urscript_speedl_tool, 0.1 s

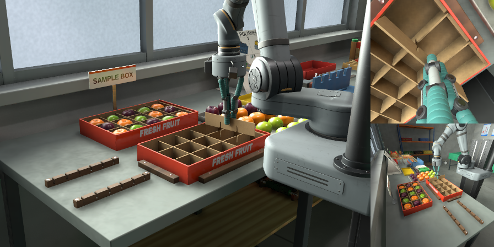R 140 410 1231, 5 100 -5, 71 0 70, 7. Base. Camera 497, 0 33 95, 100 -1 0

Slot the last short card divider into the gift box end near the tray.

speedl(in_tool([0.005, -0.001, 0.021, -0.01, 0.13, 0.00]), a=5)
rq_move(244)
set_base([0.000, 0.000, 0.00])
